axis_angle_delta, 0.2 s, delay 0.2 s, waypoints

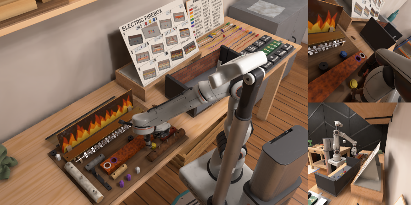R 350 225 66, 0 1 -100, 53 -85 -1, 24, tips 21 34 177, 21 98 178, 9 62 105, -14 57 94, -30 55 84. Base. Camera -446 730 1199, 61 -40 -68, -54 -84 0

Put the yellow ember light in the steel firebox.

position: 0.1 -0.1 -0.2; gripper: 2.5; thumb: 0.0 0.1 0.0; index: 0.0 0.0 0.1; middle: 0.0 0.0 0.0; ring: 0.0 0.0 0.0; little: 0.0 0.0 0.0
base: 0.0 0.0 0.0
